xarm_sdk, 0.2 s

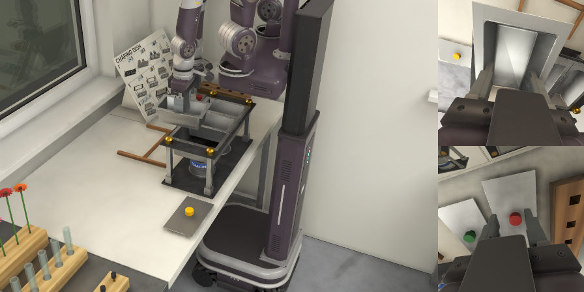R 383 -167 848, -1 0 -100, -9 -100 0, 47. L 184 345 1048, 1 0 -100, 10 -99 0, 58. Base. Camera -465 1634 1861, 31 -77 -55, -92 -39 4
right.set_servo_cartesian([383.5, -167.5, 848.2, -179.8, 0.5, -5.2])
right.set_gripper_position(426)
left.set_servo_cartesian([184.3, 344.7, 1047.6, 179.9, -0.8, 5.9])
left.set_gripper_position(528)
base.move(0.0, 0.0, 0.0)

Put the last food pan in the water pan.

right.set_servo_cartesian([383.7, -167.4, 848.1, -179.9, 0.5, -5.2])
left.set_servo_cartesian([154.4, 346.2, 1043.9, 179.9, 0.0, 0.8])
left.set_gripper_position(553)
base.move(-0.2, 0.2, 0.0)
